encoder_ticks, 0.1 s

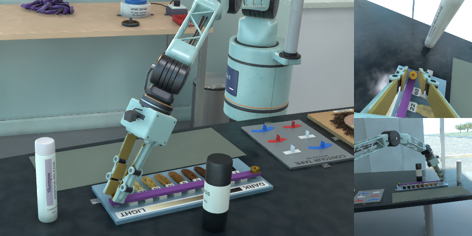R joints -51 74 38 -21 45 45, 862 898 64, 45 14 -88, 32 -95 1, 36. Torso joints 161. Camera 1171 2195 839, -31 -87 -39, -95 32 5
1465,2892,2485,1805,2566,2559,36,161

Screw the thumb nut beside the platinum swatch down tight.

1477,2870,2538,1845,2504,2458,41,161
